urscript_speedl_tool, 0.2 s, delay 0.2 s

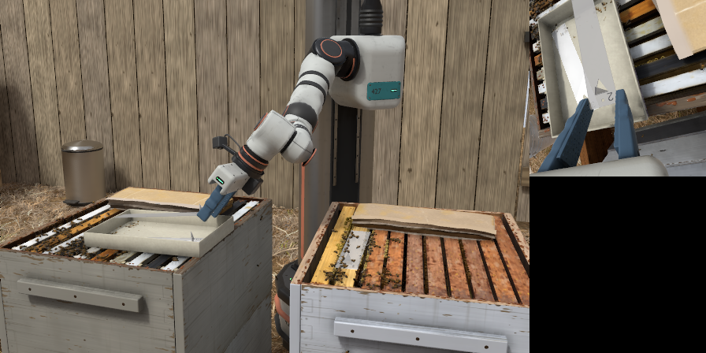R -106 339 1128, -59 80 10, 33 13 94, 39. Camera 987, 0 23 97, 100 0 0

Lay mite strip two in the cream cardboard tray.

speedl(in_tool([-0.018, 0.005, 0.024, 0.00, 0.00, 0.00]), a=5)
rq_move(174)
